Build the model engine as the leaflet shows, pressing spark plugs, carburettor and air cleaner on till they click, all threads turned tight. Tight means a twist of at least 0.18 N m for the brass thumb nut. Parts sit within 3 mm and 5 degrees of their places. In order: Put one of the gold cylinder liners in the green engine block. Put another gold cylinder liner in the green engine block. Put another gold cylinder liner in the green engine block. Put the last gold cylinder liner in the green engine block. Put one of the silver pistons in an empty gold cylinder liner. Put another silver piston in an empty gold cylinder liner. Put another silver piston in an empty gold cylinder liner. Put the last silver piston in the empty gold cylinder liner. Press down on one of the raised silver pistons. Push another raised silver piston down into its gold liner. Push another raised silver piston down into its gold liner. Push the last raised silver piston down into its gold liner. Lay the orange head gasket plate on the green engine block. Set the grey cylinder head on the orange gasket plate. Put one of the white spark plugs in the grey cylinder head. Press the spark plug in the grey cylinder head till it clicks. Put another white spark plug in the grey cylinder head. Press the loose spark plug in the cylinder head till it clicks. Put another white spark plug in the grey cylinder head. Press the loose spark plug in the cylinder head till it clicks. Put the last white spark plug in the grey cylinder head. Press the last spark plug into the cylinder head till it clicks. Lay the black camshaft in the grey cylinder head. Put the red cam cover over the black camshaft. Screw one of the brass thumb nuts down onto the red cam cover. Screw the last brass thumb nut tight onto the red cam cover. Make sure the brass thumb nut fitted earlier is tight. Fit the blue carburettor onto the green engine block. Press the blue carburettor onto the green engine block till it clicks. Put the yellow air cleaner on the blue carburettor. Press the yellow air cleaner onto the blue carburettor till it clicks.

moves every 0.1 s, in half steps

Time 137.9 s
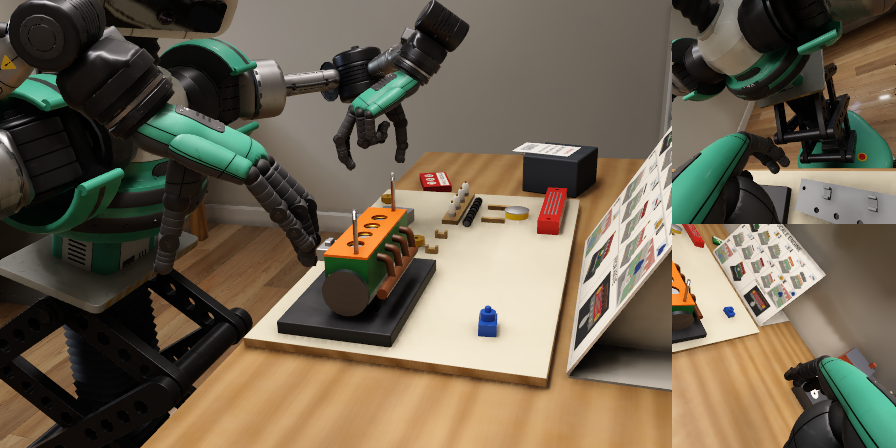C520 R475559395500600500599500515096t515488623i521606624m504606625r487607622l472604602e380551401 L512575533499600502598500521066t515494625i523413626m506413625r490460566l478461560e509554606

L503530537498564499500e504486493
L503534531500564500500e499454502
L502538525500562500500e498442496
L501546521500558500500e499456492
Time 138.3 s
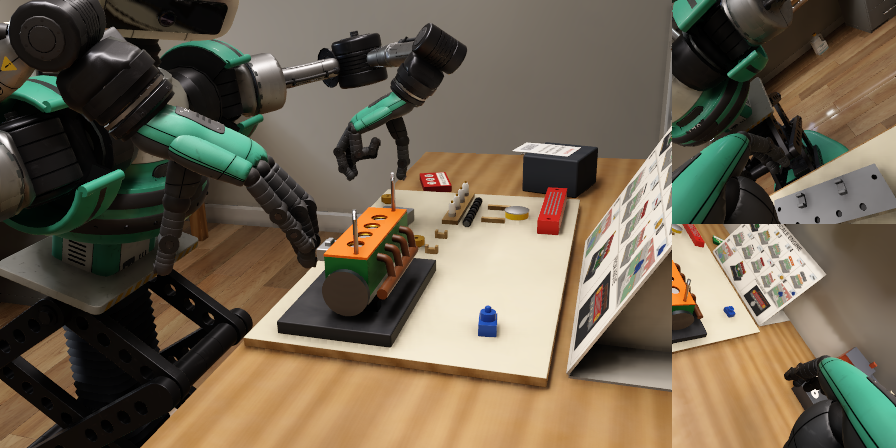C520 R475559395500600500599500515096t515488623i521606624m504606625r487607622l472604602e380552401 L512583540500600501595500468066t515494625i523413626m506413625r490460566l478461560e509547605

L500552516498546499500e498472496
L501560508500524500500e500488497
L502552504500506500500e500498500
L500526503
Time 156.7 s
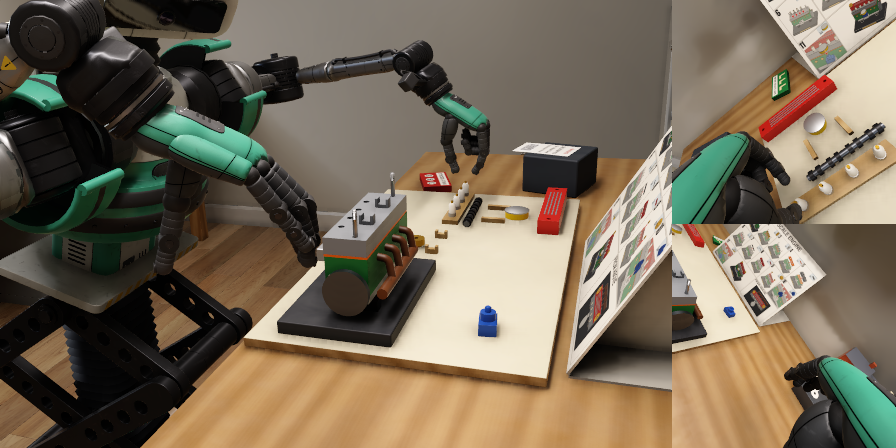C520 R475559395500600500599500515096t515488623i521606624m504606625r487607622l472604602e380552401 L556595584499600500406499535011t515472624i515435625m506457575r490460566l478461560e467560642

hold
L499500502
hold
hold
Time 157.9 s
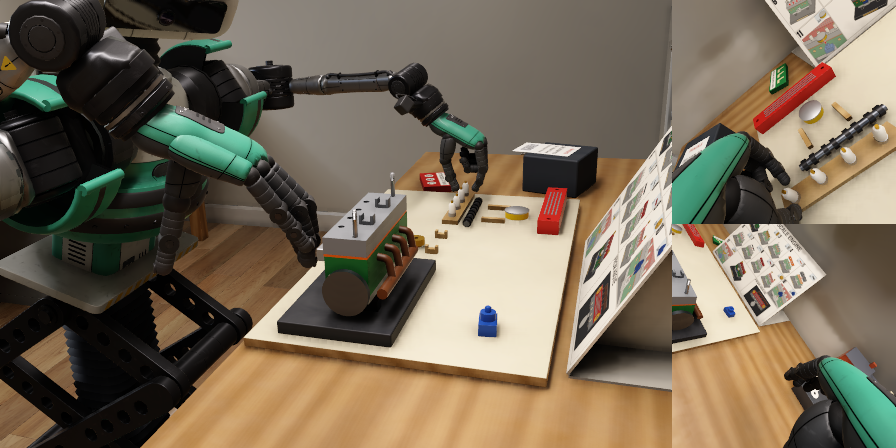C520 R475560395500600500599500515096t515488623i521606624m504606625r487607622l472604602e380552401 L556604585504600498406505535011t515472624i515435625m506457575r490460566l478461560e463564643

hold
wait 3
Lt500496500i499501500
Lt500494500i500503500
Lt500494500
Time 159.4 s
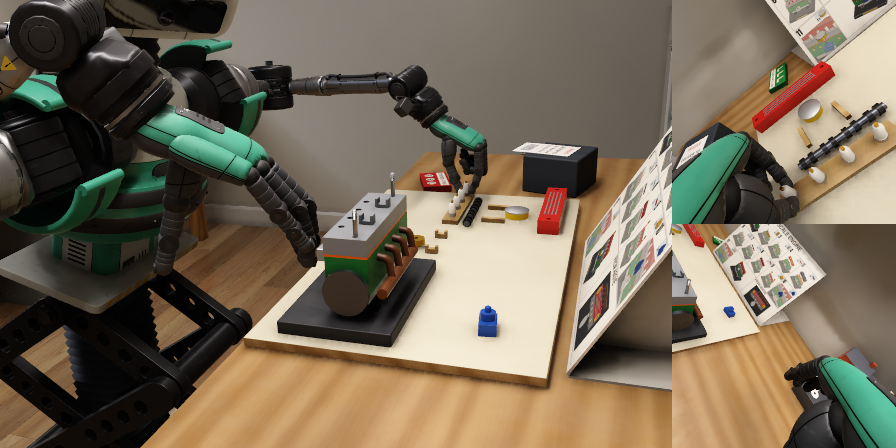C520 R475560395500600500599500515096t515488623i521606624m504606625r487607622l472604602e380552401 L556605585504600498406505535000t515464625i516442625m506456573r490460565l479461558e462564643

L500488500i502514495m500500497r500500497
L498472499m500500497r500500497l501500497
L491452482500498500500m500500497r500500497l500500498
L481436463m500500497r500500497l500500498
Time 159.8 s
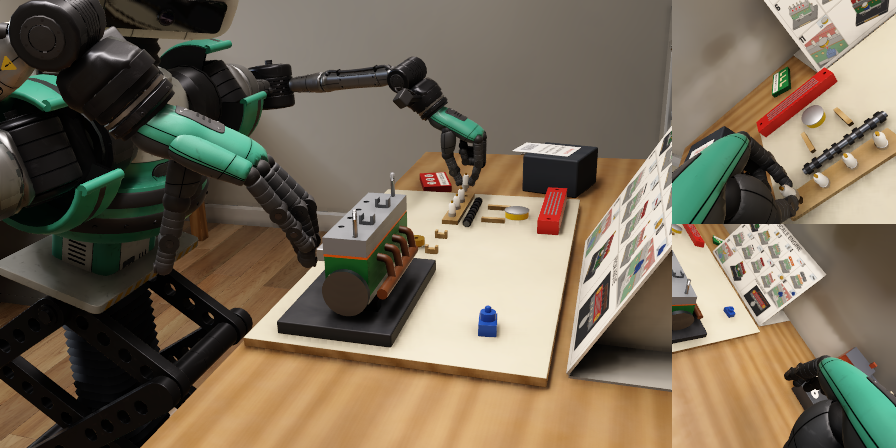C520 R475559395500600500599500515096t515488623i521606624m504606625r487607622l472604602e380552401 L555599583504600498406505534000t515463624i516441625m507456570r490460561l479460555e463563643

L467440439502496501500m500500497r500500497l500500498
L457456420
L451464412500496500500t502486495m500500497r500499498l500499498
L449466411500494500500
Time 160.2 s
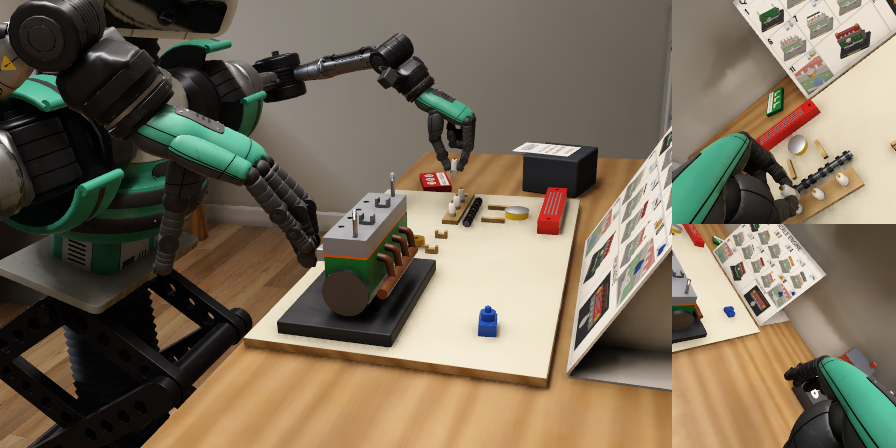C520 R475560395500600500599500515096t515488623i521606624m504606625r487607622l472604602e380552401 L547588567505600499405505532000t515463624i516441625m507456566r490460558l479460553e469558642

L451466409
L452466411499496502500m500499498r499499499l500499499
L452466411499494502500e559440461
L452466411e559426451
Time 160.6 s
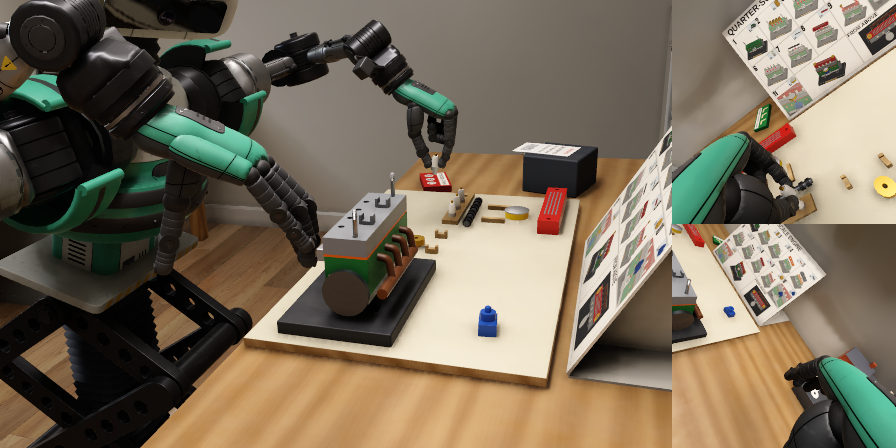C520 R475559395500600500599500515096t515488623i521606624m504606625r487607622l472604602e380551401 L536581548505600499404505528000t515463624i516442625m507455564r490459557l478459552e482547635

L451466412502496501500m500500499r500499499
L451468412502494501500
L452464411499494502500
L452464411499496502500
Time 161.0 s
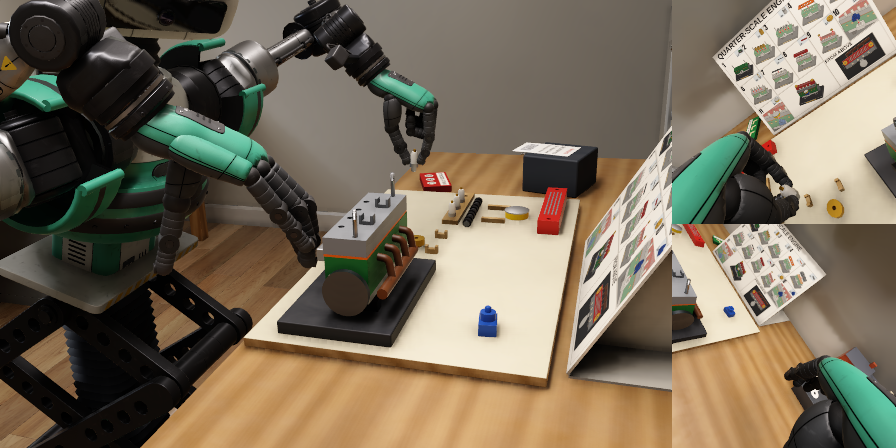C520 R475560395500600500599500515096t515488623i521606624m504606625r487607622l472604602e380552401 L525573528504600499403504524000t515463624i516442625m507455563r490458556l478458551e494530620

L452466411500496500500e533426408
L452466411500496500500e524430400
L452466411500494500500e516438399
L452472411e509448398
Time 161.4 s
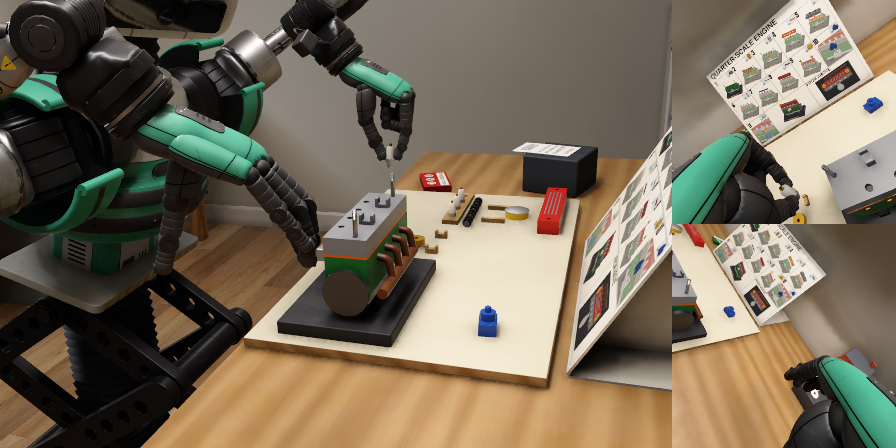C520 R475559395500600500599500515096t515488623i521606624m504606625r487607622l472604602e380551401 L515566508504600500402504521000t515463624i516442625m507455563r490458556l478458551e500515599

L456498419498496499500e507464404
L463528432498496499500e508482415
L479542459e509498445
L492538485499500502500e508506478
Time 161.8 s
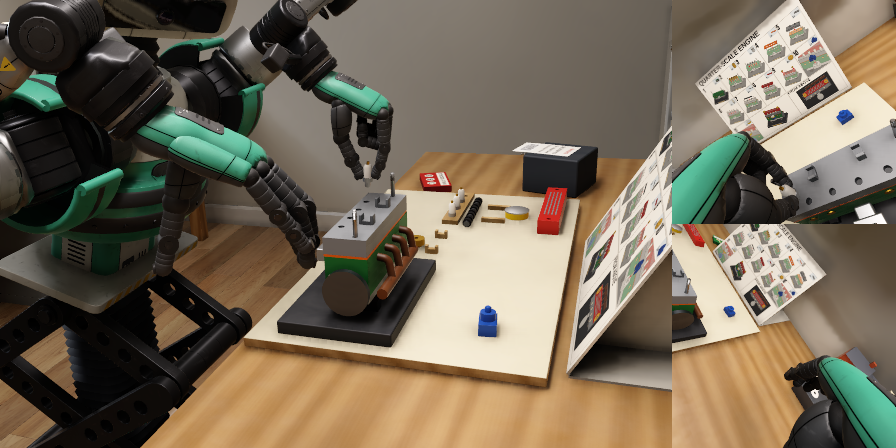C520 R475560395500600500599500515096t515488623i521606624m504606625r487607622l472604602e380552401 L507570493505600500402505518000t515463624i516442625m507455563r490458556l478458551e502510581

L498522499
hold
hold
hold
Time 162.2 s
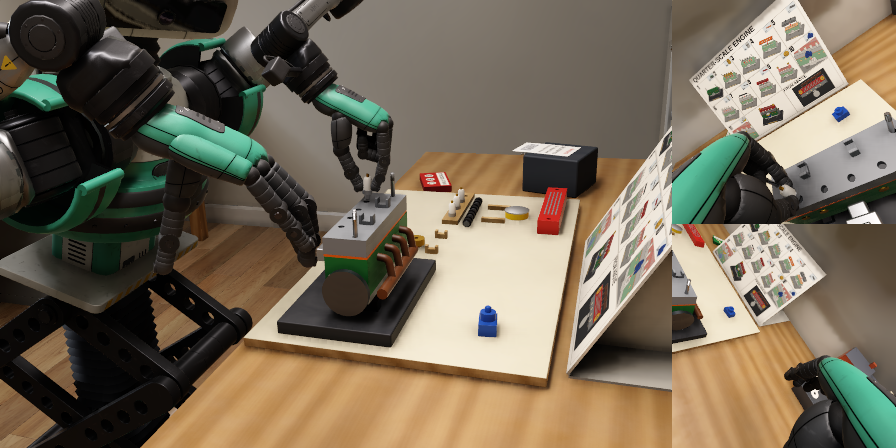C520 R475559395500600500599500515096t515488623i521606624m504606625r487607622l472604602e380552401 L507573493504600499402504518000t515463624i516442625m507455563r490458556l478458551e502511580

L496502502498500493500
L493502502496500489500
hold
L497500500500500497500
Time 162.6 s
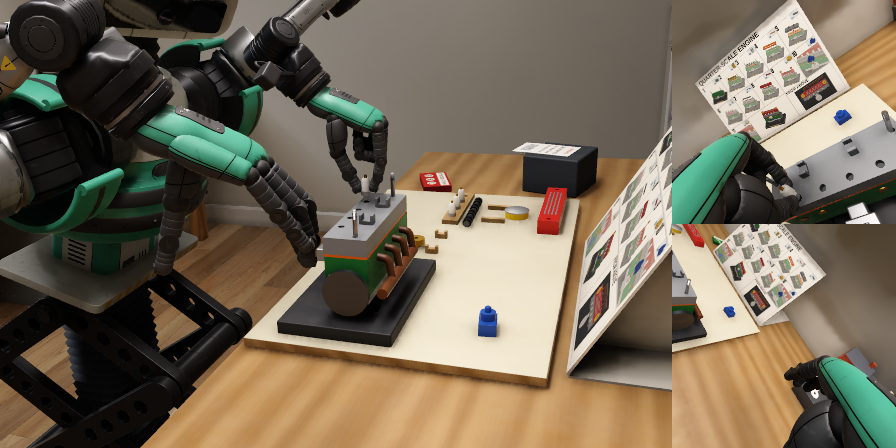C520 R475559395500600500599500515096t515488623i521606624m504606625r487607622l472604602e380552401 L506573493509600497402510518000t515463624i516442625m507455563r490458556l478458551e502510579

hold
hold
L500500500
L500502500
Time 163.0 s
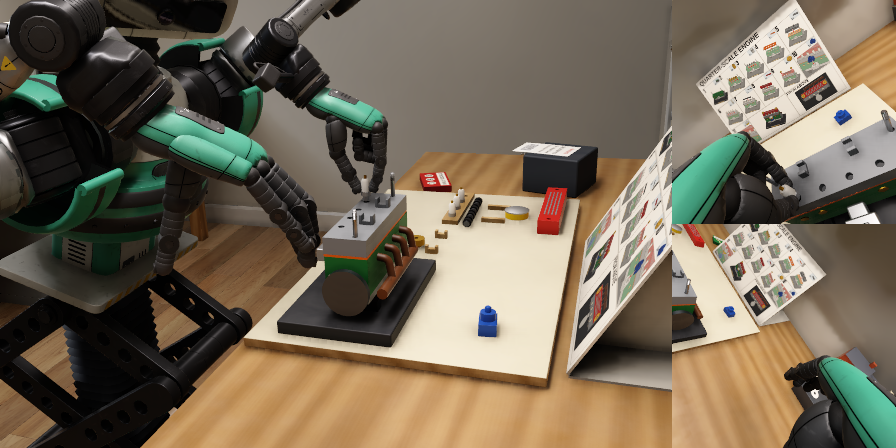C520 R475560395500600500599500515096t515488623i521606624m504606625r487607622l472604602e380552401 L506573493510599498402510518000t515463624i516442625m507455563r490458556l478458551e502510579

L500504500
L502506501t503485495r500499499l500500499
L502508501
L499510502
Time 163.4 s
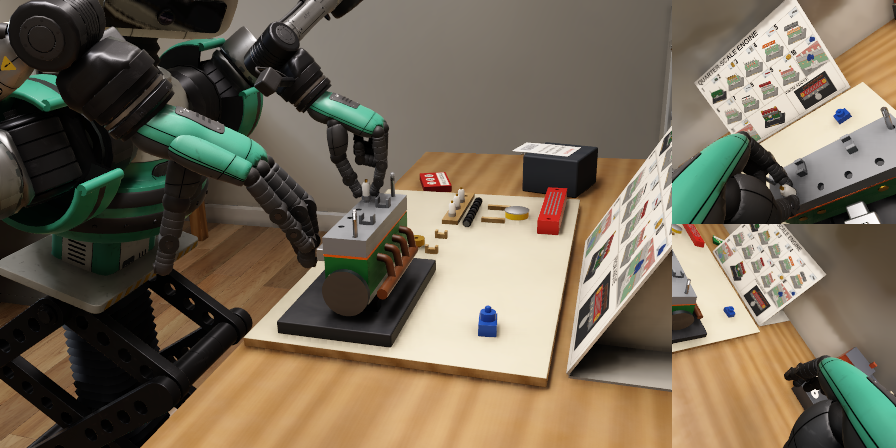C520 R475560395500600500599500515096t515488623i521606624m504606625r487607622l472604602e380552401 L506575493510599498402510518000t516463624i516442625m507455563r490457556l478458551e502510579

hold
hold
L500500500
hold
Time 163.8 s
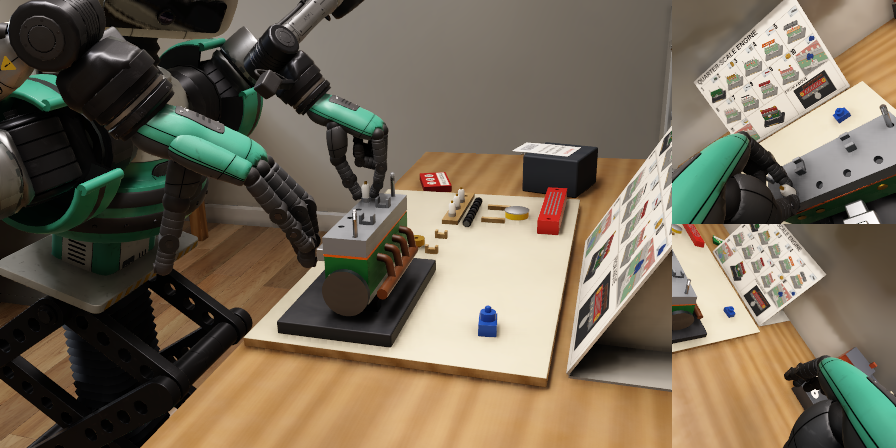C520 R475560395500600500599500515096t515488623i521606624m504606625r487607622l472604602e380552401 L506575493510599498402510518000t516463624i516441625m507455563r490457556l478458551e502511579

Lt501489496i502511496
Lt500496499i500504499
Lt500501500i500499500
Lt500501500i500499500
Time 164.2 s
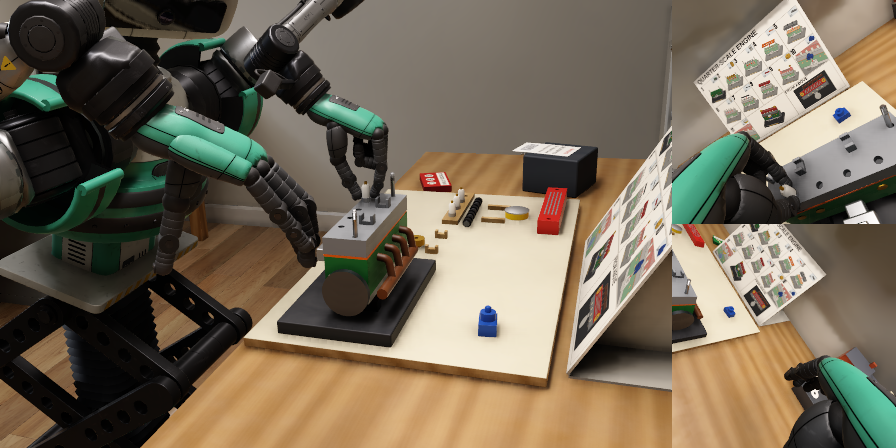C520 R475560395500600500599500515096t515488623i521606624m504606625r487607622l472604602e380552401 L506575493510599498402510518002t516465625i516440626m507455563r490457556l478458551e502511579

Lt500502500i500498500
Lt500502500i499498500
Lt500507500i499494500m500500502r500501502l500501501
L500492500i499495500m500501505l501503503
L500484500t500505500i500497500m500501504r500502506l500501504
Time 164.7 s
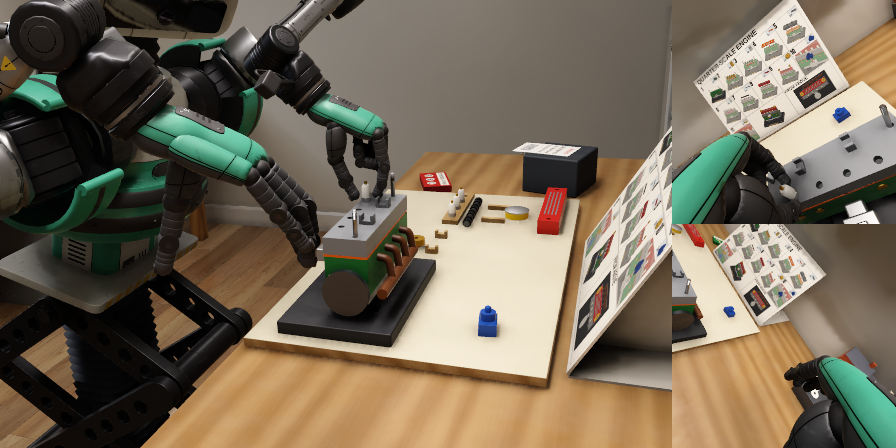C520 R475560395500600500599500515096t515488623i521606624m504606625r487607622l472604602e380552401 L506575493510600498402510518009t516470625i515435626m507456565r490458557l478460552e502511579

L500472500t499502500m500501507r500501504l501501503
L503464500500500503500l501500506
L517470496502500510500m499500505r500500502
L529484493503500515500r500500502
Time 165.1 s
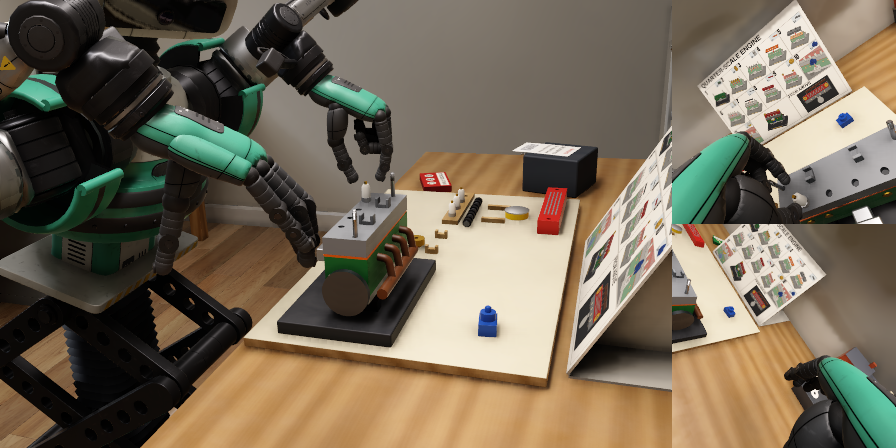C520 R475559395500600500599500515096t515488623i521606624m504606625r487607622l472604602e380552401 L507569493506600498402507518011t515472625i515434626m507457572r490459561l479461558e502510581

L526498493503500513500m500500502r500500502l500500502
L515508497502500507500m500500502r500500502e503504500
L506506499r500500502
Lr500500502
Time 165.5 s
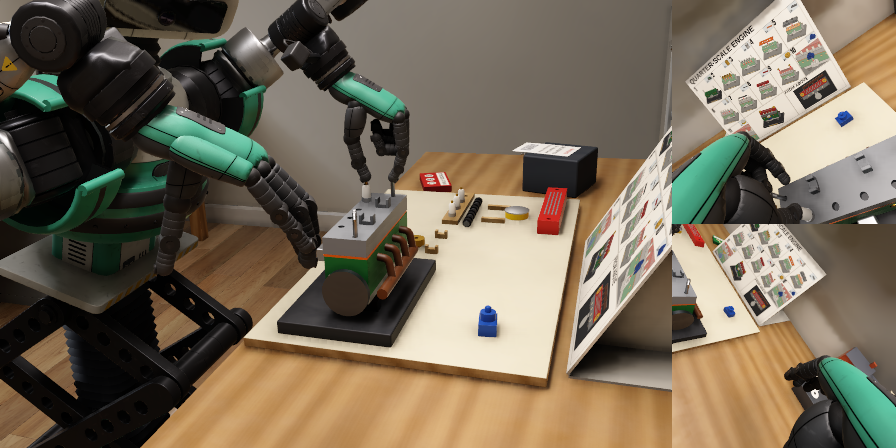C520 R475560395500600500599500515096t515488623i521606624m504606625r487607622l472604602e380552401 L511569492500600500402500518011t515472625i516434626m506457574r490459564l479461560e503512581

hold
Lr500501501
L500502500
L500506500
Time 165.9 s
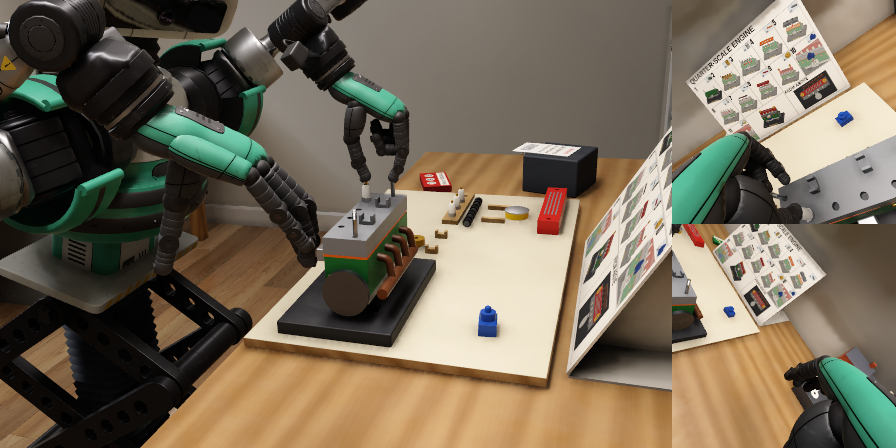C520 R475560395500600500599500515096t515488623i521606624m504606625r487607622l472604602e380552401 L511569492500600500402500518011t515472625i516434626m506457574r490460566l479461560e503512581

L500512500
L500518500
L502522501t500501500
L502528501
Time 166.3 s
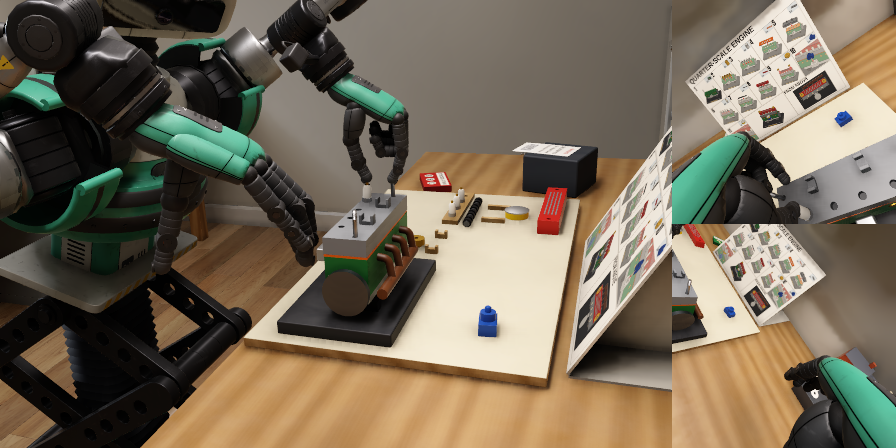C520 R475559395500600500599500515096t515488623i521606624m504606625r487607622l472604602e380552401 L511570492500600499402500518008t514469623i516434626m506457574r490460566l479461560e503512581

L502530501t501503501
L502532501t502506502
L503534503t502507503
L503536503t503508503
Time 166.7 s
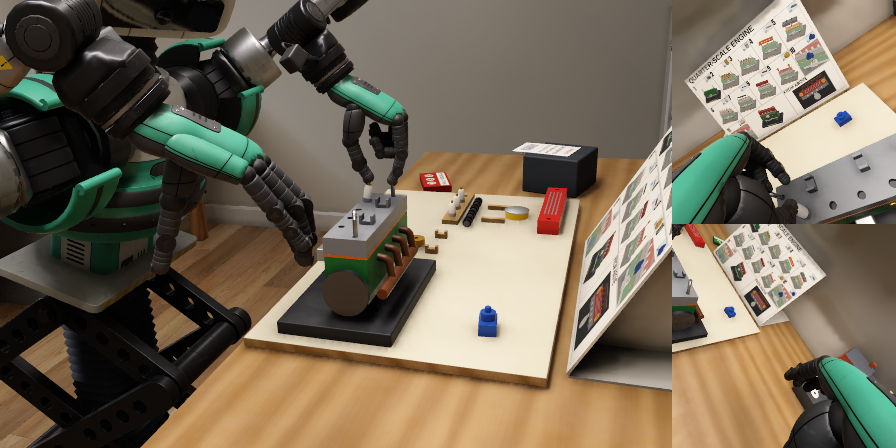C520 R475559396500600500599500515096t515488623i521606624m504606625r487607622l472604602e380552401 L511570492500600499402500518006t513467622i516434626m506457574r490460566l479461560e503513581

Lt503509504
Lt504511504
Lt504512504
Lt505513504
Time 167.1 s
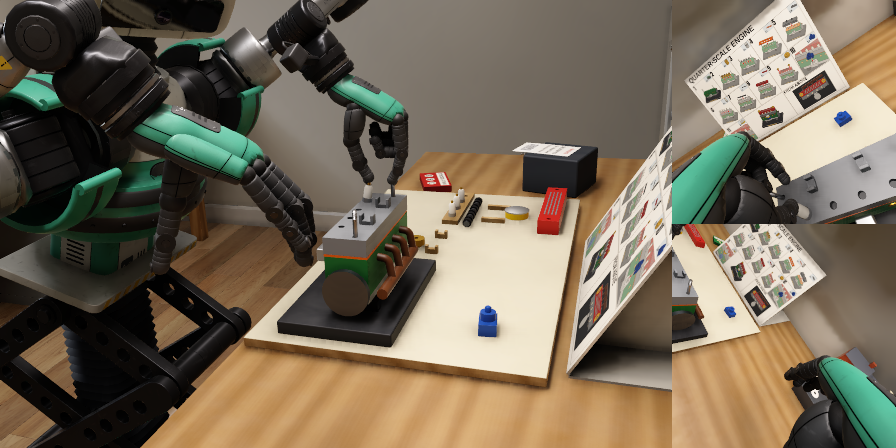C520 R475559396500600500599500515096t515488623i521606624m504606625r487607622l472604602e380552401 L511570492500600499402500518006t514467623i516434626m506457574r490460566l479461560e503513581

L502538501t505514504
hold
Lt504514503
Lt503515503
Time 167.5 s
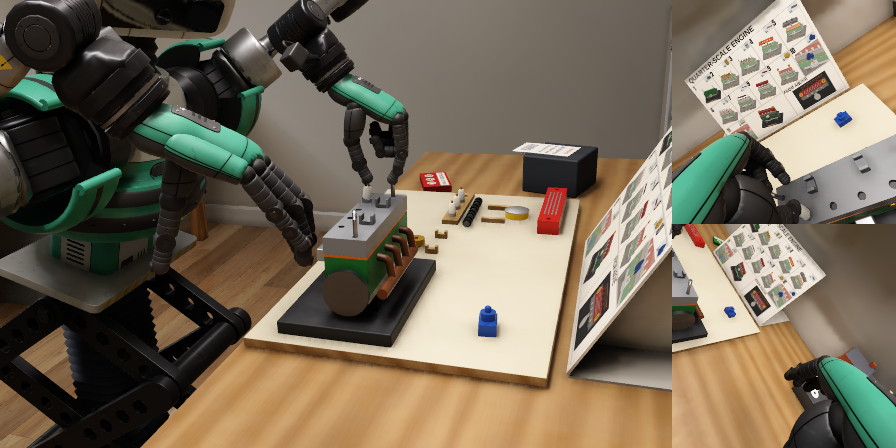C520 R475559395500600500599500515096t515488623i521606624m504606625r487607622l472604602e380552401 L511570492500600499402500518008t516468624i516434626m506457574r490460566l479461560e503513581

Lt503516503
Lt502516503
L503540503
L505538504
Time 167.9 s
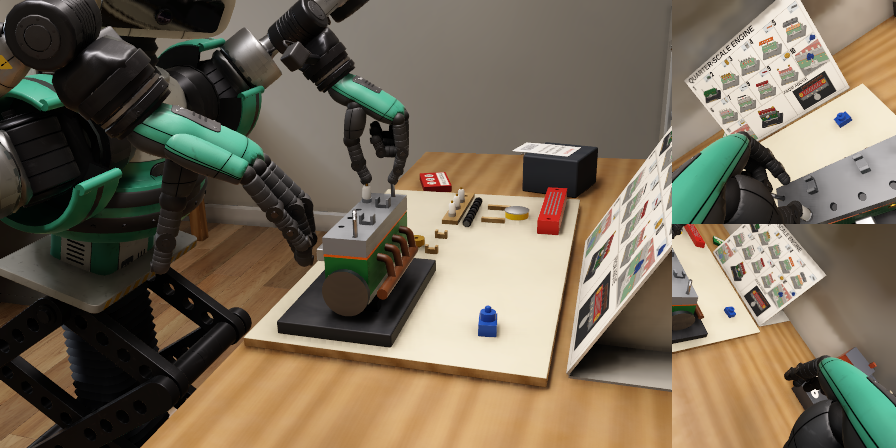C520 R475559395500600500599500515096t515488623i521606624m504606625r487607622l472604602e380552401 L511570492500600499402500518010t517470624i516434626m506457574r490460566l479461560e503513581

L503538505t501515502
L499538507t500515502
Lt499514502
L497538500t499512502
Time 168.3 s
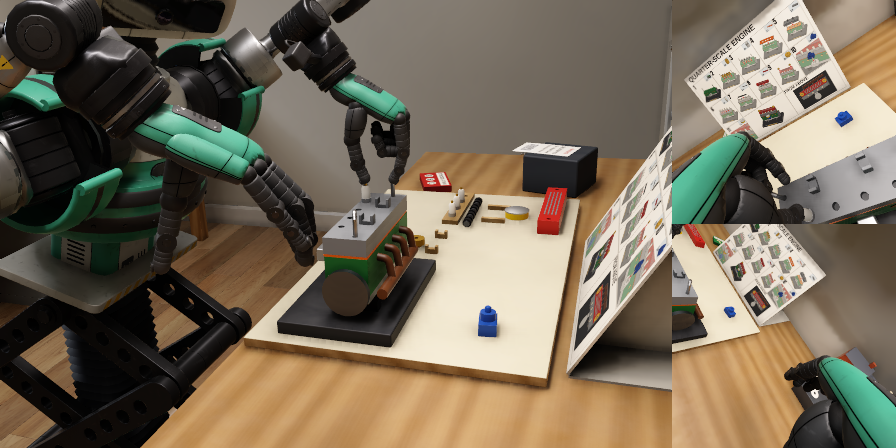C520 R475559395500600500599500515096t515488623i521606624m504606625r487607622l472604602e380552401 L511570492499600499402500518013t517473625i516434626m506457574r490460566l479461560e503513582

L498538499
L500538500t499512502
hold
L501538506t500511502
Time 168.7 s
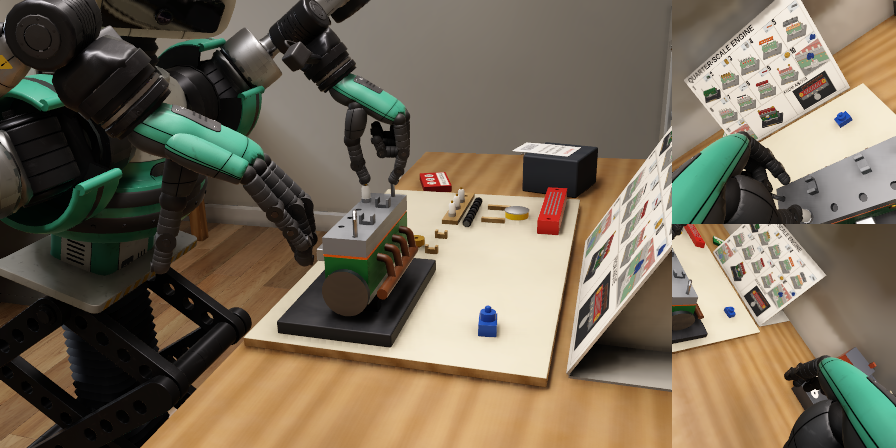C520 R475559395500600500599500515096t515488623i521606624m504606625r487607622l472604602e380552401 L511570492499600499402500518013t515473625i516434626m506457574r490460566l479461560e504513581

Lt500511501
Lt500510501
L500538503
Lt499509502
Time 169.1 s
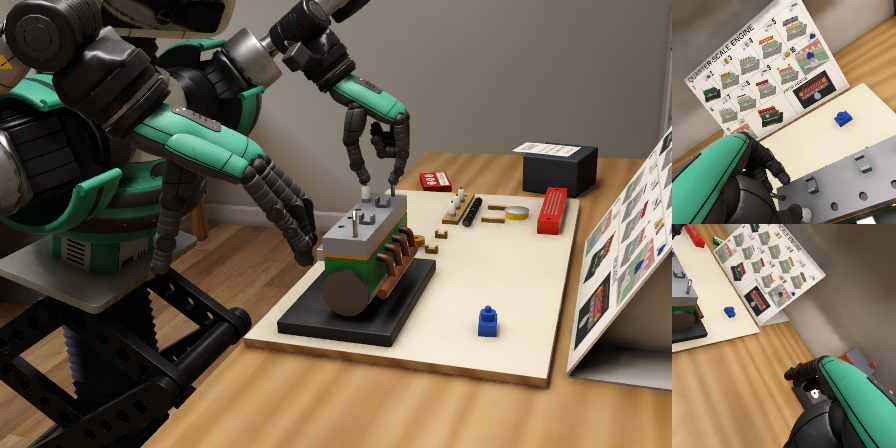C520 R475559395500600500599500515096t515488623i521606624m504606625r487607622l472604602e380552401 L511570492499600499402500518012t516473624i516434626m506457574r490460566l479461560e504513581

L504502498500500500500
L503500500503500500500t499508502
L500500503
L499478510501504496500t500498500
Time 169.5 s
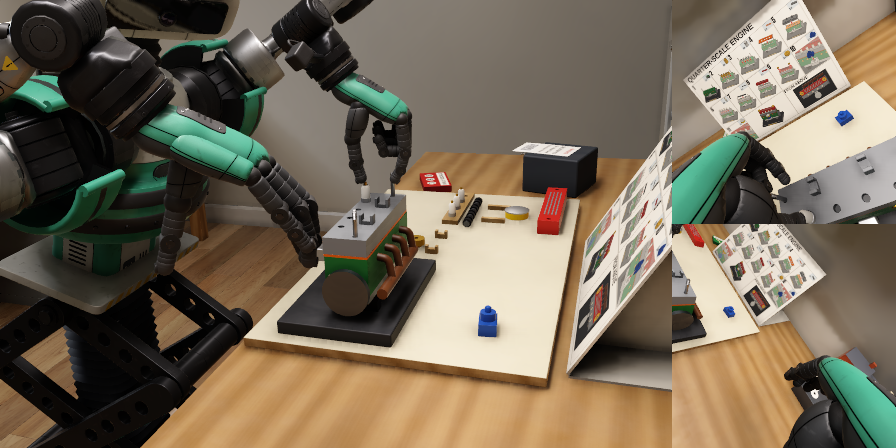C520 R475559395500600500599500515096t515488623i521606624m504606625r487607622l472604602e380552401 L512569493499600500402499518020t515481626i516434626m506457574r490460566l479461560e503513581

L504460517500506497500t500495500
L519474542498514499500t500493499
L536504572500522500500t500493499e495534597
L543526586500526500500e490550612
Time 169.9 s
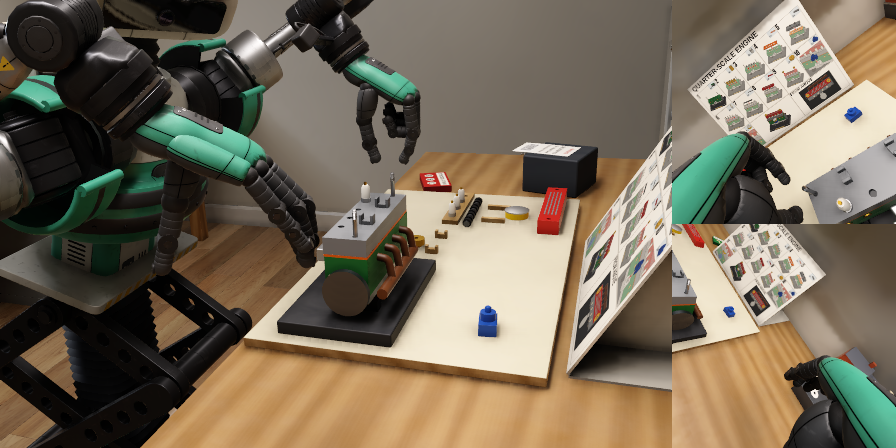C520 R475559395500600500599500515096t515488623i521606624m504606625r487607622l472604602e380552401 L517566504500600500405500530013t515473625i516434626m506457574r490460566l479461560e502516594

L542532587500526500500e483562614
L540534586500526500500e474568606
L540536586500526500500e462572601
L542536584500526500500
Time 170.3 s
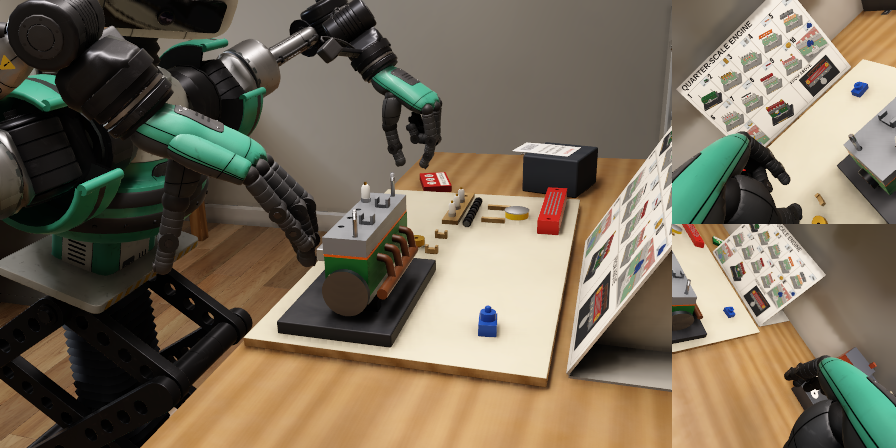C520 R475559395500600500599500515096t515488623i521606624m504606625r487607622l472604602e380552401 L526573523500600500413500549011t515472625i516434626m506457574r490460566l479461560e497530618

L542536584500526500500
L543536586500524500500
L543534586500524500500
L543534586500526500500
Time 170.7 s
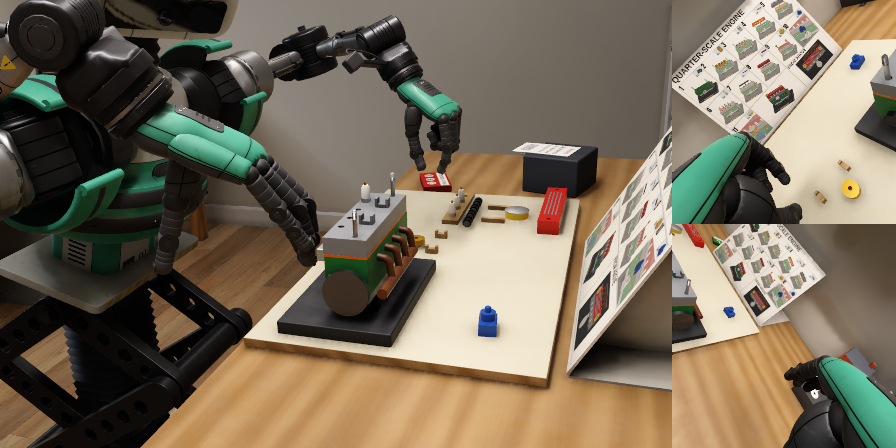C520 R475559395500600500599500515096t515488623i521606624m504606625r487607622l472604602e380552401 L536581542500600500423500564011t515472625i516434626m506457574r490460566l479461560e485546633

L543534586500526500500
L543536586501526498500
L542534584501526498500
L543534586500526500500
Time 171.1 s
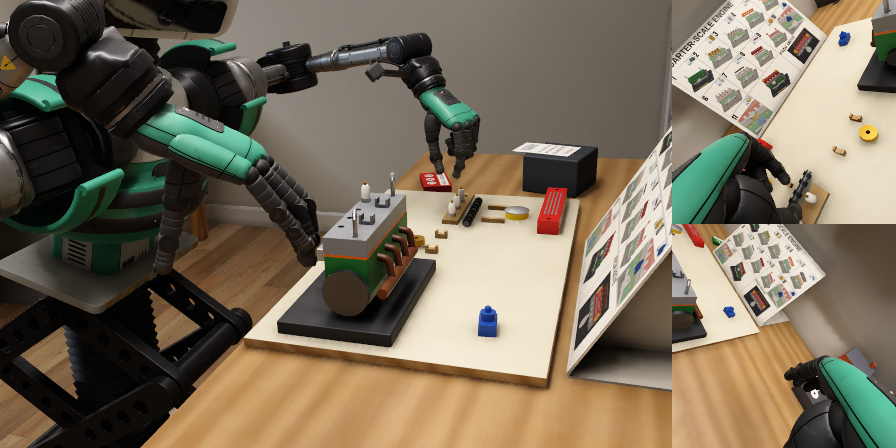C520 R475559395500600500599500515096t515488623i521606624m504606625r487607622l472604602e380552401 L545589560500600500437500578011t515472625i516434626m506457574r490460566l479461560e475554640

L543534583500526500500
L536530572501522498500
L528524557501518498500
L517514533
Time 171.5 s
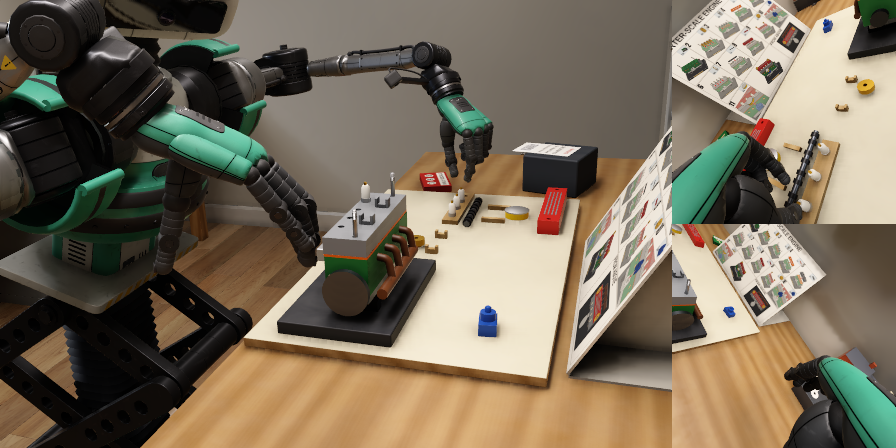C520 R475559395500600500599500515096t515488623i521606624m504606625r487607622l472604602e380552401 L553595575500600499450501587011t515472625i516434626m506457574r490460566l479461560e472556641

L505504509
hold
hold
L499508502498502499500
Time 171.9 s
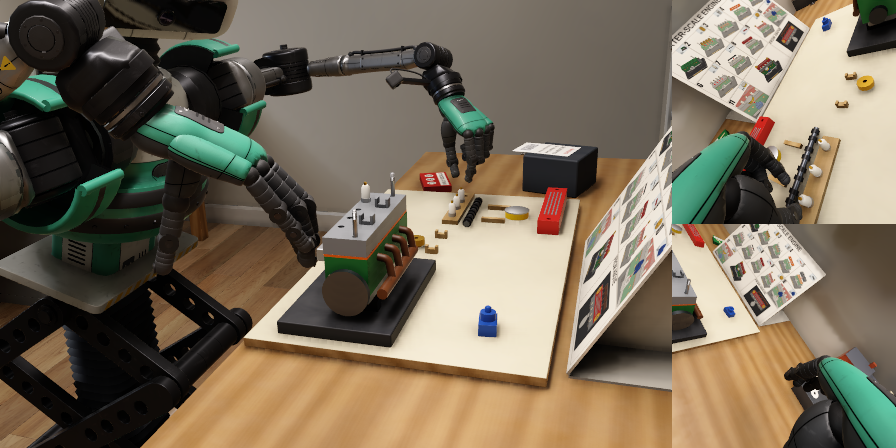C520 R475559395500600500599500515096t515488623i521606624m504606625r487607622l472604602e380552401 L553595575500600500450501587011t515472625i516434626m506457574r490460566l479461560e472555641

L499518502497502497500
L499526502497500497500
L499528502495500496500
L499526502
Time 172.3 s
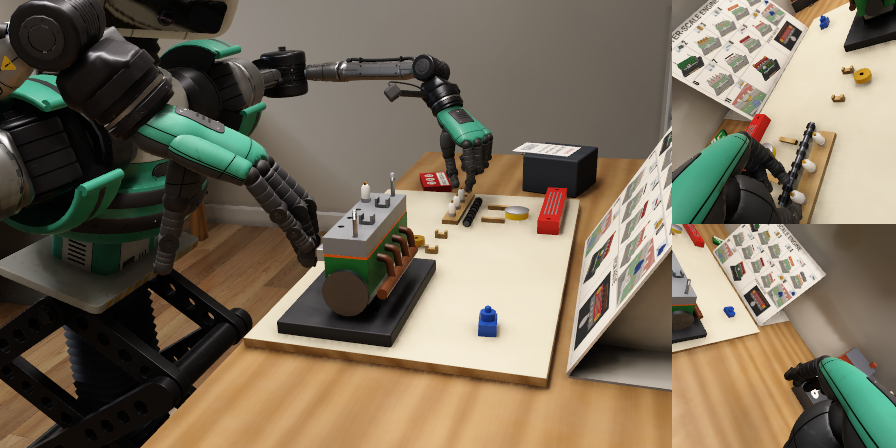C520 R475559395500600500599500515096t515488623i521606624m504606625r487607622l472604602e380552401 L553601575502600497451504587011t515472625i516434626m506457574r490460566l479461560e470557641

L500524500
L500520500
L500512500
L498506499
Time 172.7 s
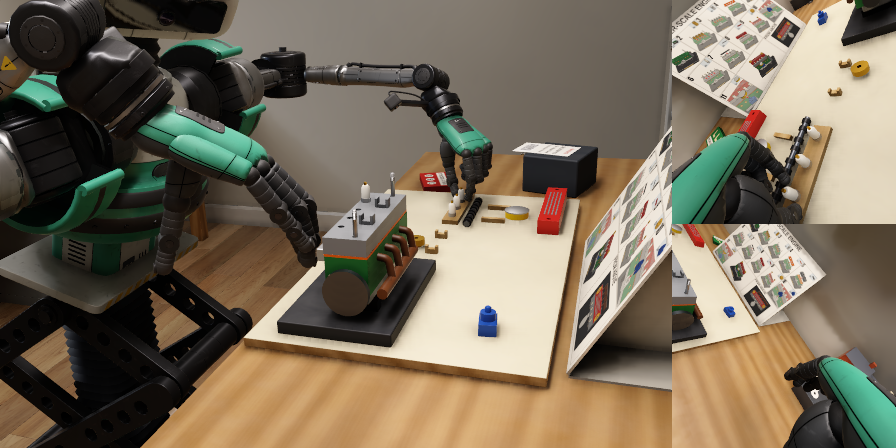C520 R475559395500600500599500515096t515488623i521606624m504606625r487607622l472604602e380552401 L553604575503600497451504587011t515472625i516434626m506457574r490460566l479461560e470557641

hold
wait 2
Lt500494500i500506500
hold
Lt500494500i500506500
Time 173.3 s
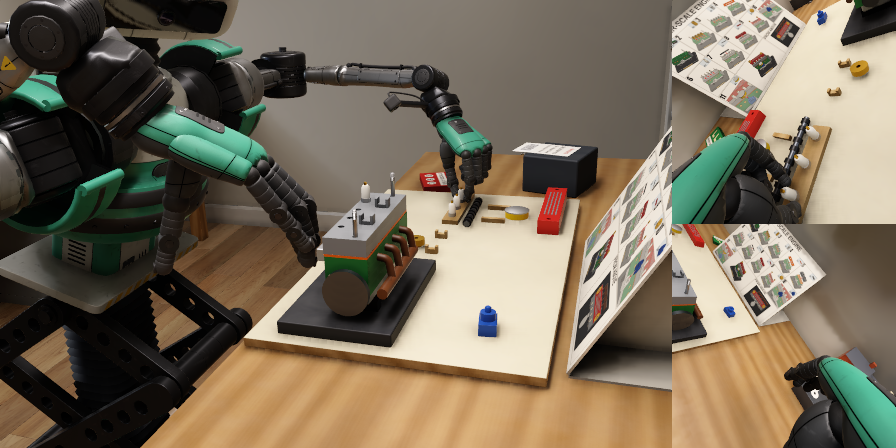C520 R475559395500600500599500515096t515488623i521606624m504606625r487607622l472604602e380552401 L553604575503600497451504587005t515468625i516438626m506457574r490460566l479461560e470557641

Lt500494500i501507500
Lt500494500i501506500
Lt500498499i500503499
Lt501492497i501507497m500500499l500500499
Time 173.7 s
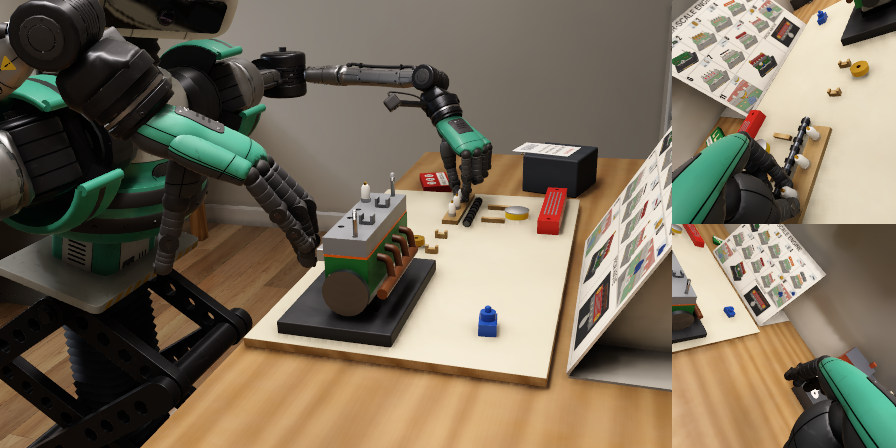C520 R475559395500600500599500515096t515488623i521606624m504606625r487607622l472604602e380552401 L553604575503600497451504587001t515465626i516442627m506457574r490460566l479461560e470557641

Lt502487495i502512495m500500497r500500497l500500497
Lt502484494i503515494l501500497
Lm500500497r500500497
L500492500m500500497r500500497l501499498
